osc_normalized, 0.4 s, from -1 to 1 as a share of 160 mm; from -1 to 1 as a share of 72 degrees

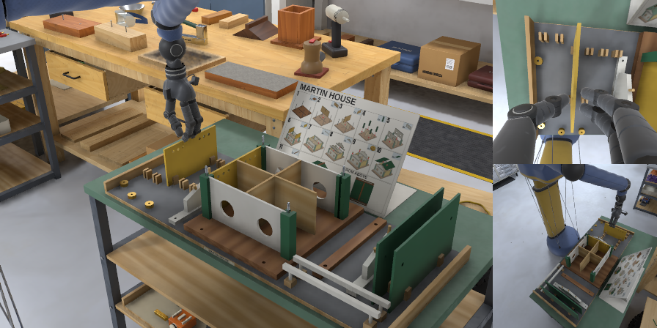R 790 -19 166, 1 -6 -100, 9 -99 6, 18, tips 0 -21 177, 15 20 178, -15 20 178. Base. Camera -176 -1377 968, 58 65 -49, 73 -68 -3

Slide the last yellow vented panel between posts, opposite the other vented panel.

[-0.004, 0.006, -0.145, 0.000, 0.000, 0.000, 0.76, 0.000, 0.000, 0.000, 0.000, 0.000, 0.000, 0.000, 0.000, 0.000, 0.000, 0.000, 0.000]
